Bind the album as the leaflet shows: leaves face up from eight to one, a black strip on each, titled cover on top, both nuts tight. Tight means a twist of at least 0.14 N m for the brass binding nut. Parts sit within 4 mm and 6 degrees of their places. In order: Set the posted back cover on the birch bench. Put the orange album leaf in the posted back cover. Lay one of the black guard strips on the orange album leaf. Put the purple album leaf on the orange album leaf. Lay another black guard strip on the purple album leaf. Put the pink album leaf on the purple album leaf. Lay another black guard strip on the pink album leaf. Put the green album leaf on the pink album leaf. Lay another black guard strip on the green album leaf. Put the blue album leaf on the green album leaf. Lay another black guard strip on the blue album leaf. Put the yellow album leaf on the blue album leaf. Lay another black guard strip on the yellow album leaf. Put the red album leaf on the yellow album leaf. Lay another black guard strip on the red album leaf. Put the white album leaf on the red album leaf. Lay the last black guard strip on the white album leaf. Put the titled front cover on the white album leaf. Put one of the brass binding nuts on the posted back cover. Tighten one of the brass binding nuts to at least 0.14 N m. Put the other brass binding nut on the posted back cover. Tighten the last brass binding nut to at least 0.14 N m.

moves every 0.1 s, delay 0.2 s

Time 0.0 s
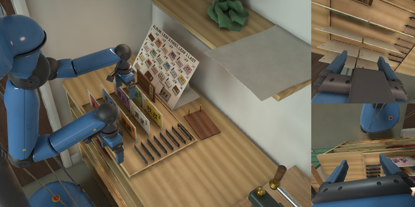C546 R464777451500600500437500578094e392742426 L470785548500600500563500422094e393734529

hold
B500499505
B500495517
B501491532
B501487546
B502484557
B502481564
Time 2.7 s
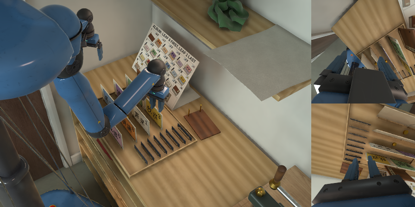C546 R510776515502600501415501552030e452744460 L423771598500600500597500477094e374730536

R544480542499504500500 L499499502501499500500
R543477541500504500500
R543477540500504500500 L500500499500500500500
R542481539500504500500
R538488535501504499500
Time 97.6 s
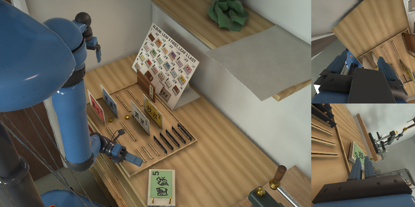C546 R489815468589518459500408462014e438754429 L420779600500600500598500480094e374739538

R498498519522517505500
R502496518521518504500
R505495518520518503500
R507494517520519502500
R509493518520519502500
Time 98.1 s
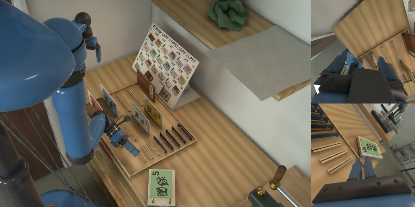C546 R487814478571546446490431429014e437755437 L420779601500600500598500480094e374739538

R511492518519519503500
R513492519519519503500
R514493519519519502500
R516494518519519502500
R517496518519519502500
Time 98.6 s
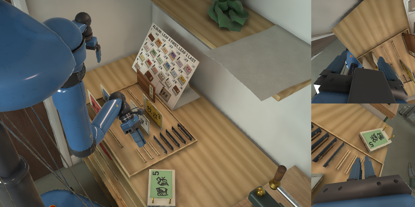C546 R493810489547570446462460416014e438756446 L420779601500600500598500480094e374739538

R518498518519519502500
R520502516519519503500
R521506516519520503500
R521512514518520502500
R521517510517518502500
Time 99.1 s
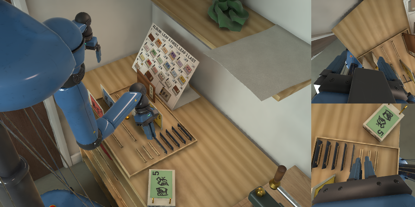C546 R503810498525589462433487427014e443755454 L420779601500600500598500480094e374739538

R517520506513514502500
R510520501507508501500
R504515498
R501507498
hold
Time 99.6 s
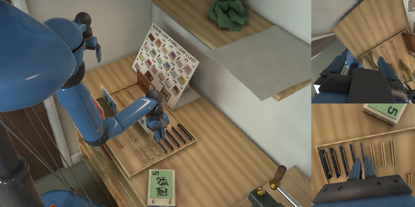C546 R512820502514597478416499445014e448754458 L421779601500600500598500480094e374739538

hold
hold
hold
R501505499
R502511497
R502514496501501500500
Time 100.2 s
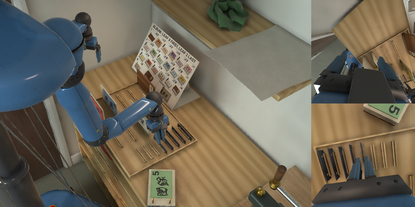C546 R512821502514597478417500445014e448754458 L420779601500600500598500480094e374739538

R502513497
R501508499
R500502500
hold
hold
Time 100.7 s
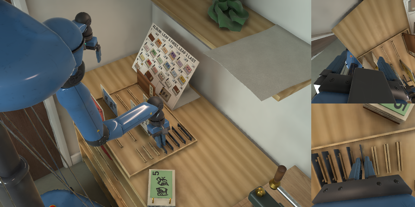C546 R513827500514597479416500446014e449754458 L420779601500600500598500480094e374739538

R500499500500500500486
hold
hold
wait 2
R500500500
hold
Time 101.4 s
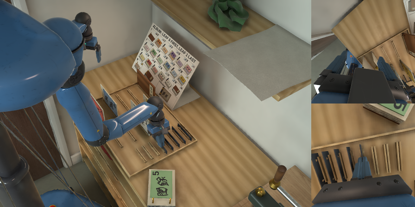C546 R513827500514597479416500446002e449754458 L420779601500600500598500480094e374739538

hold
R500493500
R500486498499499500500
R498481489495496502500
R496478478489492504500
R496482465484488506500
R497487456481486509500
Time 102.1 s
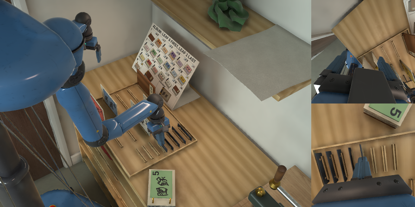C546 R513821498513596476418497443001e448754457 L420779601500600500598500480094e374739538

R499490451479486510500
R501491449478485510500
R503491448478485511500
R504490449478486511500
R504490451478486511500
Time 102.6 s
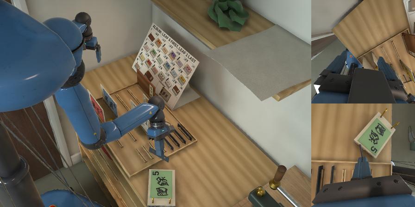C546 R512814475509584447438463431001e446755454 L420779601500600500598500480094e374739538

R504490452478486511500
R504491455478486511500
R505492458478486511500
R504495462478487511500
R503499467478487512500
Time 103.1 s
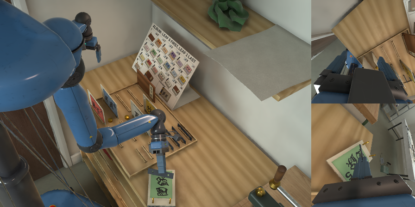C546 R514809448511559420468426441001e443755451 L420779601500600500598500480094e374739538

R502505475480488511500
R501511482484490509500
R501514490490494505500
R500513497
R500508500500499500500
